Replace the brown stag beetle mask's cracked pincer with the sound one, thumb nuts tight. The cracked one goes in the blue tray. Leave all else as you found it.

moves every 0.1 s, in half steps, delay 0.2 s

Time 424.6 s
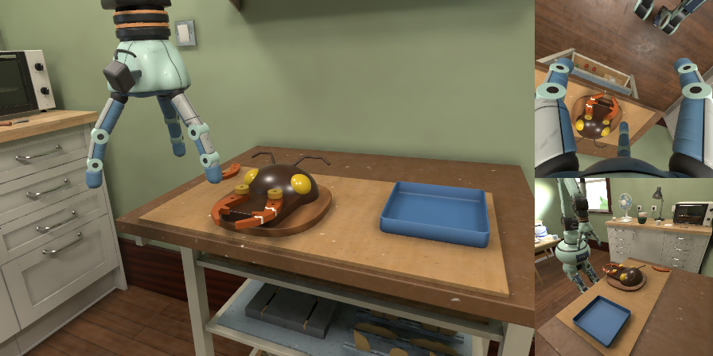C519 R468532363500600500415500552142t500418647i571541647m429541647e413420319

hold
B504499500
B515498500
B529496500
B542494500
B551492500
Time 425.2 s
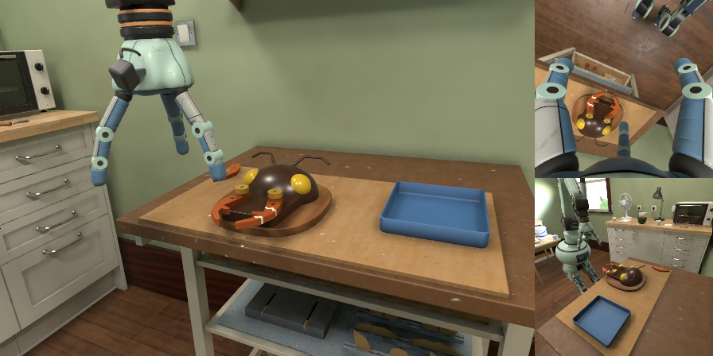C519 R470531366501600500415500552142t500418647i571541647m429541647e414420320

B558491501
B559491501
B556492500
B550493500
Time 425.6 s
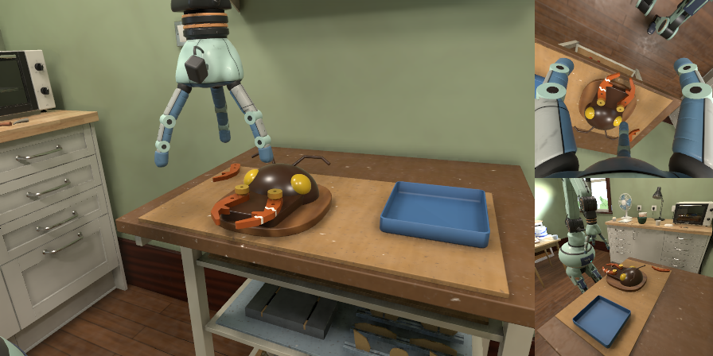C519 R485532384500600500415500552142t500418647i571541647m429541647e428420337

B541494500
B529495500
B515497500
hold
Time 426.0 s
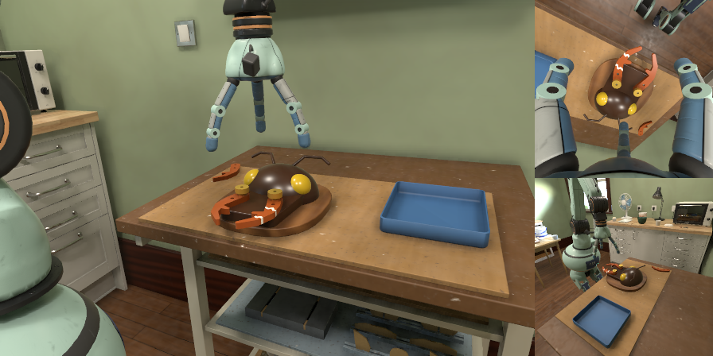C519 R498532401500600500415500552142t500418647i571541647m429541647e442420354

hold
hold
hold
hold
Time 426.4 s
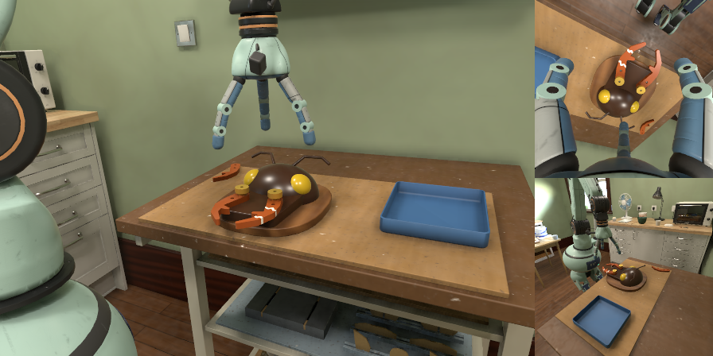C519 R499531402500600500415500552142t500418647i571541647m429541647e445420357

hold
hold
R501502503500530500500t500507500i494497500m506497500
R501504505500562500500t500512500i490494500m510494500
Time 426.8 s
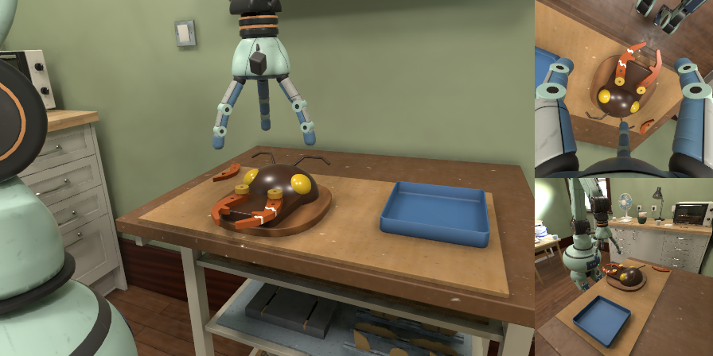C519 R500532402500600500415500552142t500418647i571541647m429541647e445420357

R503504506500586500500t500511500i490494500m510494500
R502504508500602500500t500509499i491495499m509495499
R502506508500610500500t500506500i491495500m509495500
R502506508500610500500t500505500i490495500m510495500
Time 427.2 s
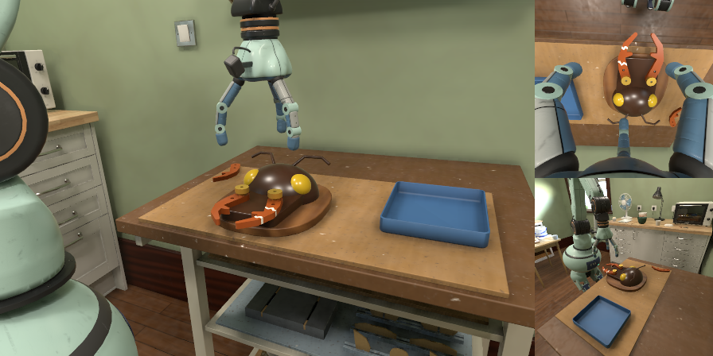C519 R500532403500600500450500587124t500430647i560535647m440535647e445420358

R504506509500610500500t500505500i490494500m510494500
R504506509500610500500t500507500i490494500m510494500
R502504508500610500500t500508500i490494500m510494500
R502504508500610500500t500508500i490494500m510494500
